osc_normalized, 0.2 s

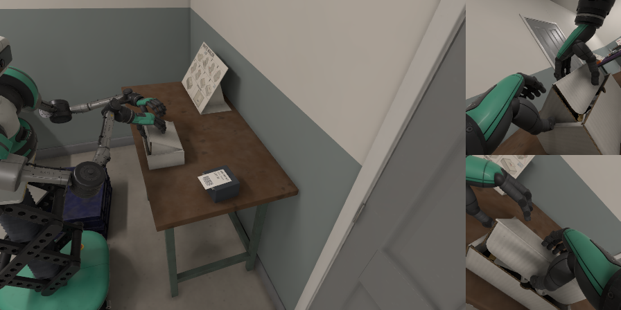R 545 122 991, 28 4 -96, 95 16 29, 67, tips 15 8 124, 21 90 125, 4 90 126, -13 85 121, -27 87 109. L 572 230 995, 42 -70 -58, -36 45 -81, 55, tips 16 -15 124, 21 -85 125, 4 -85 125, -13 -85 122, -28 -87 109. Base. Camera 483 -1009 1771, 29 72 -63, 95 -31 8

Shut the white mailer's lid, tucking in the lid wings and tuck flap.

[-0.011, -0.007, 0.001, -0.004, 0.028, -0.023, -0.07, 0.000, 0.000, 0.000, 0.001, -0.014, -0.005, -0.004, -0.013, -0.005, 0.000, 0.000, 0.000, 0.000, 0.000, 0.000, 0.001, 0.005, 0.006, 0.000, 0.000, 0.000, -0.48, -0.001, 0.017, 0.000, 0.000, 0.000, 0.000, 0.000, 0.000, 0.000, 0.000, 0.000, 0.000, 0.000, 0.000, 0.000, 0.000, 0.000, 0.000]
